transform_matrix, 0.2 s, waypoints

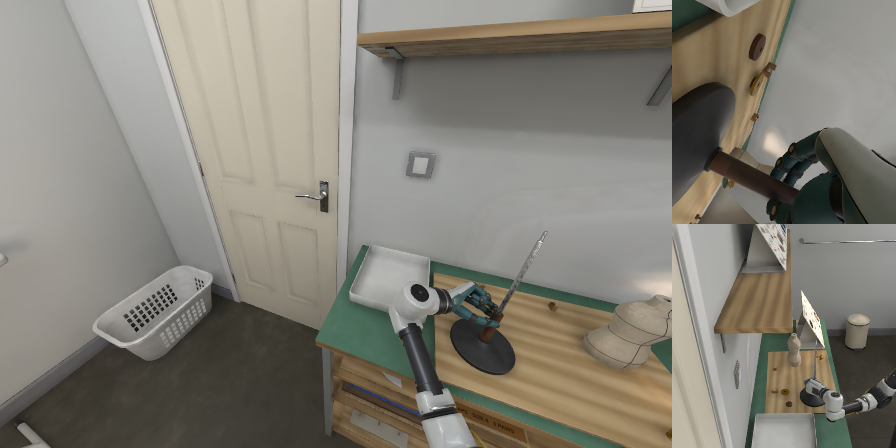R 415 -479 121, -63 -74 -24, 76 -65 1, 16, tips 16 32 124, 25 63 126, 6 63 125, -10 42 56, -22 41 51. Base. Camera 122 -20 612, 85 -15 -51, -17 -99 1
matrix: 0.159 0.763 -0.627 0.415 0.176 -0.647 -0.742 -0.479 -0.972 0.008 -0.237 0.121; gripper: 0.016; thumb: 0.016 0.032 0.124; index: 0.025 0.063 0.126; middle: 0.006 0.063 0.125; ring: -0.010 0.042 0.056; little: -0.022 0.041 0.051
base: 0.000 0.000 0.000

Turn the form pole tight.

matrix: 0.156 0.764 -0.626 0.415 0.178 -0.645 -0.743 -0.479 -0.972 0.005 -0.237 0.121; gripper: 0.028; thumb: 0.015 0.024 0.123; index: 0.025 0.070 0.125; middle: 0.007 0.070 0.125; ring: -0.010 0.041 0.058; little: -0.022 0.040 0.052
